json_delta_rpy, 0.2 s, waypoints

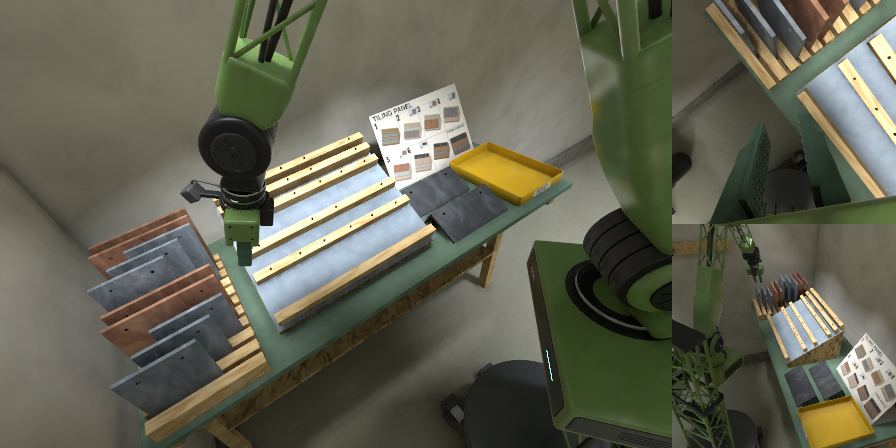R 707 147 318, 31 5 -95, 40 -91 8, 28. Camera 379 458 712, 31 -69 -65, -95 -29 -15

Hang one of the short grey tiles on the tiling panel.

{"arm": {"position": {"x": 88.7, "y": 94.0, "z": -68.3}, "rotation": {"roll": -2.9, "pitch": 0.8, "yaw": 15.1}}}
